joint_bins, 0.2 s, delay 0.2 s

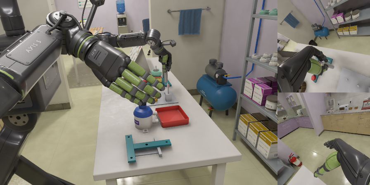R joints 92 80 -60 142 54 -106 141, 419 -345 328, 73 18 -66, 24 -97 0, 96, tips 15 -12 123, 21 106 124, 4 106 125, -13 107 122, -28 104 102. L joints 79 39 -74 76 42 -91 81, 629 319 126, 1 0 -100, -67 -74 0, 9, tips 15 -35 124, 24 -56 125, 6 -61 125, -10 -43 56, -22 -42 51. Torso joints 436. Base. Camera 355 -784 497, 9 91 -41, 99 -13 -6

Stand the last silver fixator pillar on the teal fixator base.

128 128 128 128 128 128 128 255 128 128 128 128 128 128 128 128 128 128 128 128 128 128 128 123 126 128 116 125 135 128 0 128 128 128 128 128 128 128 128 128 128 128 128 128 128 128 128 128 128 128
